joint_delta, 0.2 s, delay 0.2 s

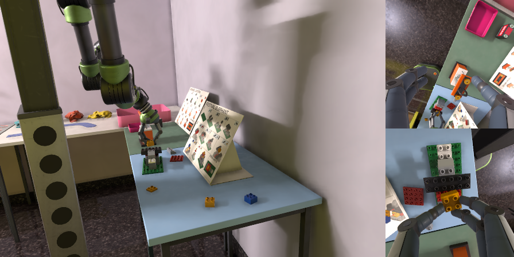R joints -65 8 78 -37 -85 -90, 314 146 116, -5 2 -100, -93 37 5, 16, tips 0 -16 143, 12 25 147, -12 9 144. L joints 66 13 113 35 -102 134, 325 613 363, 0 0 -100, 100 8 0, 84, tips 0 51 146, 12 -50 147, -12 -50 147. Torso joints 830. Base. Camera -111 -1032 492, 47 84 -26, 86 -50 -6

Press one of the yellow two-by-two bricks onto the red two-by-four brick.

R528531440541477561485t500516493i500470488m500500500 L500500500500500500501t500500500i500500500m500500500 B500500500
